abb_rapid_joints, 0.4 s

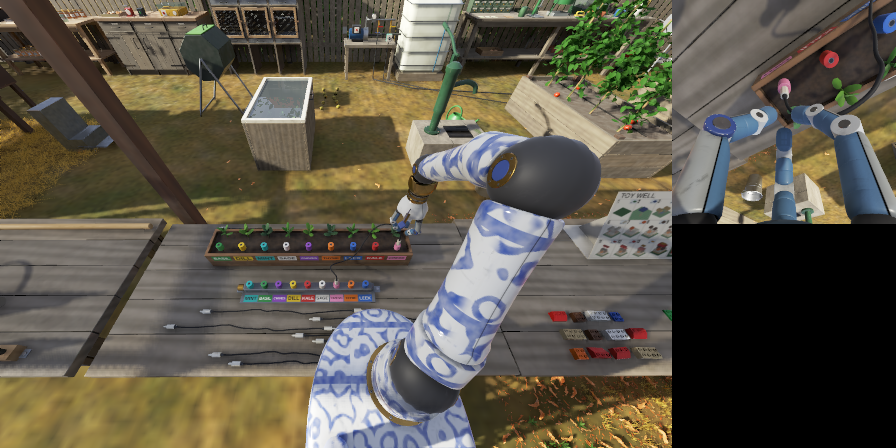R joints 33 26 26 109 -15 48 -25, 486 -87 218, 2 0 -100, 89 45 1, 18, tips 0 -17 147, 15 9 146, -14 9 147. Torso joints 587. Base. Head 0 51. Camera 16 151 826, 63 0 -78, 0 -100 0
MoveAbsJ [32.9,25.7,26.4,109.1,-15.2,47.7,-25.5], vmax, fine, tool0;
g_MoveTo 18.0;
Set_thumb [0.0,-16.8,146.6];
Set_index [15.1,8.8,146.5];
Set_middle [-14.4,8.6,146.7];
Set_torso [587.5];
Set_base [0.0,0.0,0.0];
Set_head [-0.3,51.2];

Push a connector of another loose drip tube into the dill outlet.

MoveAbsJ [33.6,23.6,27.1,107.7,-13.6,51.2,-26.8], vmax, fine, tool0;
g_MoveTo 16.8;
Set_thumb [0.0,-16.2,146.7];
Set_index [13.7,8.6,146.4];
Set_middle [-14.4,8.6,146.9];
Set_head [-0.2,51.1];
